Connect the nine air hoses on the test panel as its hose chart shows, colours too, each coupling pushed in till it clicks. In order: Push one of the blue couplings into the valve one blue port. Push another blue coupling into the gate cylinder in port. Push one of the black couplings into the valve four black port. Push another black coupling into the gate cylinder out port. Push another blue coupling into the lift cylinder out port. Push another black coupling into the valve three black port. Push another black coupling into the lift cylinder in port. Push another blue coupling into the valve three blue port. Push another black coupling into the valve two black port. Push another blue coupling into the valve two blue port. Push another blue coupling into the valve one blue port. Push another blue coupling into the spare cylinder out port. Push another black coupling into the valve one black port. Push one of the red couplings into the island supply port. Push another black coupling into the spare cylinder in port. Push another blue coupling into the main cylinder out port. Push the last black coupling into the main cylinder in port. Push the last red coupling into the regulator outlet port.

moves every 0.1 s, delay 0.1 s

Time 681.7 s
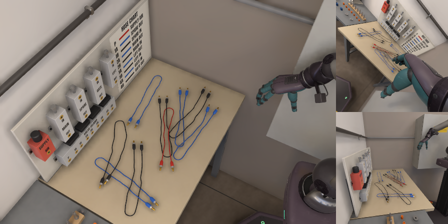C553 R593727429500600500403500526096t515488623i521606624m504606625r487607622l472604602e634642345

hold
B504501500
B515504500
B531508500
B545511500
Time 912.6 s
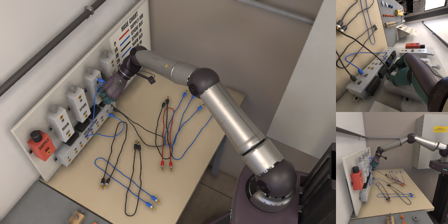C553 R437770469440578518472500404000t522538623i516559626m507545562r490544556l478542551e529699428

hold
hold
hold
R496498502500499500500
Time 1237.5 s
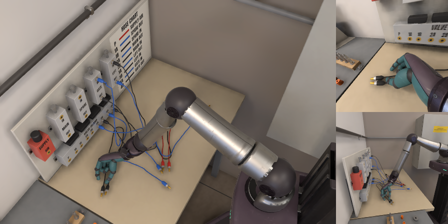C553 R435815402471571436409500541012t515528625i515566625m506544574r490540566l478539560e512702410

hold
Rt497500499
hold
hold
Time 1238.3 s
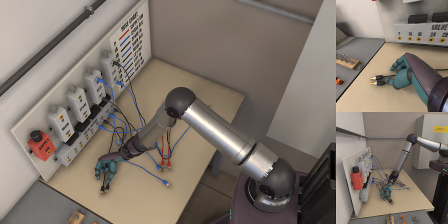C553 R435815401471571436409500541012t515527624i515566625m506544574r490540566l479539560e512702410

R508501499500485500500
R510501499500483500500
R511501500500482500500t497499501
R511500500500483500500
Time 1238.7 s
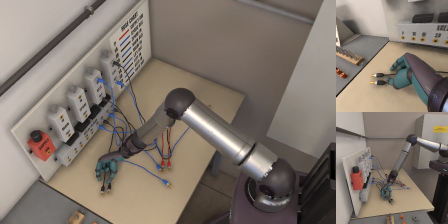C553 R437815401479571433404500530011t515529624i515566625m506544574r490540566l479540559e511703410

R509498500499486500500t497498501
R506495499t497497500
R502491496500495500500t498497500
R499488492501498500500t499497500l500499501
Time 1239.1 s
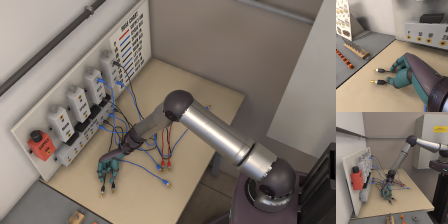C553 R440815401490571430401500514011t514529625i515566625m506544574r490540566l479540560e510705410

R495488486t501499500l500499500
R492491482502501500500t502501500
R491494481
R492497483
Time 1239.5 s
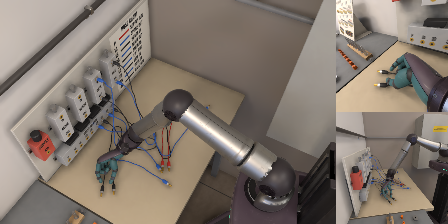C553 R438811398491572431401500513013t514527625i515566625m506544574r490540566l479539560e510702408

R495499489500500500500
hold
hold
hold
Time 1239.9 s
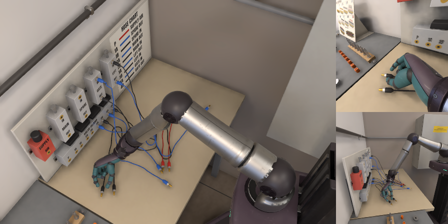C553 R436811394491572431401500514012t514528625i515566625m506544574r490540566l479539560e509701406

hold
R499506495499497500500
R499512492498495500500
R499514492498495500500
R499511495
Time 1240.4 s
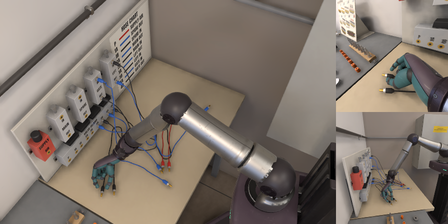C553 R436812392492571430401500511012t514528625i515566625m506544574r490540566l479539560e508703405

hold
hold
hold
hold
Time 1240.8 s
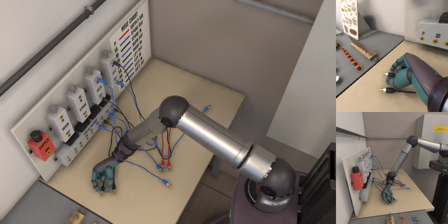C553 R436815391494571429400500509012t515527625i515566625m506544574r490540566l479539560e507706405

Rt500506499i500496500
hold
Rt499505500i500496500
Rt499503500i500496500
Rt499503500i500495500
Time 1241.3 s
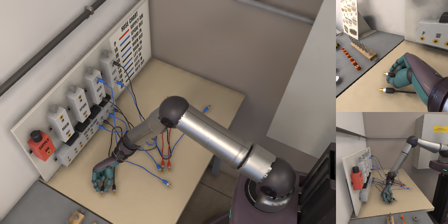C553 R435815391494571429400500509006t516532624i516563625m506543574r490540566l479539560e507706405

Rt499504500i500495500
Rt499504500i500498500
Rt500504499i501496499
Rt500508497i502491497m500500497r500500498l500501498
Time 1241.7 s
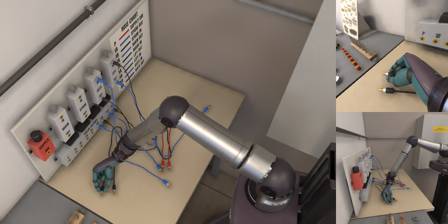C553 R435815391494571429400500509003t516534625i516560626m506543574r490540566l479539560e507706405

Rt500512495i502487495r500500497l501500497
Ri502488496m500500497r500500497l501500497
Rt500511497i501490497m500500497r500500497l501500497
R501500500t500507498i501494498m500500497r500500497
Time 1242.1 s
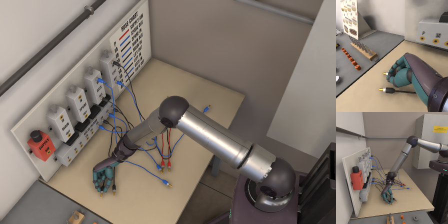C553 R436815391494571429400500509001t516534624i516558625m506544571r490540563l479539557e507706405

Rm500500497r500500497l500500498
Rt500508498i501493498m500500497r500501497l500500498
Rt500509498i501492498m500500497
Rt500510497i501490497m500500497r500501498l500501498
Rt500512496i502489496m500500497r500501498
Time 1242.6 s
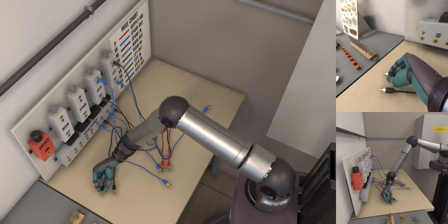C553 R436815391494571429400500509002t516535624i516558626m506544566r490540559l479539554e507706405

Rt500513496i502488496
Rm500501498l500501499
Rr499501499
Rt500512496l500501499
hold
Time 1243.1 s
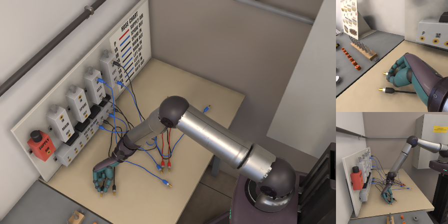C553 R436815391494571429400500509002t516535624i516558626m506545563r490541557l478541552e507706405

Rt500514495i502487495r500501499
R501492500500502500500t500516494i502485494
R500483502499505500500
R497476504498511501500t501514495i502487495
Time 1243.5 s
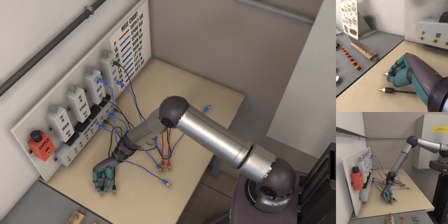C553 R436815391494571429400501509002t516535624i516558625m507545563r490542556l478541551e507706405

R495474508497518501500t501509497i501491497m500500499
R494478509497523501500t501507498i501494498
R494482510497526501500m500500501
R494486510497526502500r500500501
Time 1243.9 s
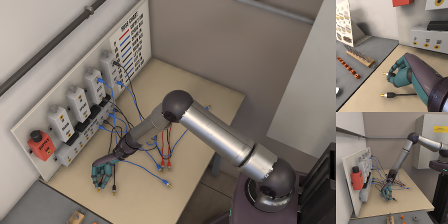C553 R434808393483569429403500524002t515534624i516558625m507545563r490543556l478541551e510699406

R494489511496527502500t502508498l500500501
R495492511496527502500
R495493511497527502500
R496495511497527502500
